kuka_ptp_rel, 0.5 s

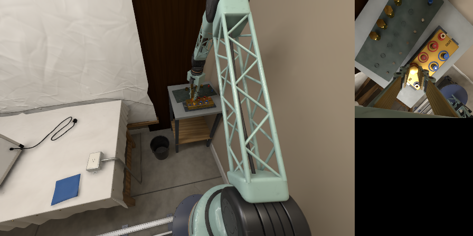R joints 9 57 87 0 36 -131, 902 -132 90, 0 0 -100, -85 -53 0, 29. Torso joints 254. Camera 55 194 859, 63 -13 -77, -20 -98 0

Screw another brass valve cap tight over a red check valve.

PTP_REL {A1 -0.01, A2 -0.06, A3 0.12, A4 0.03, A5 -0.20, A6 35.90}
GRIP(18.6)
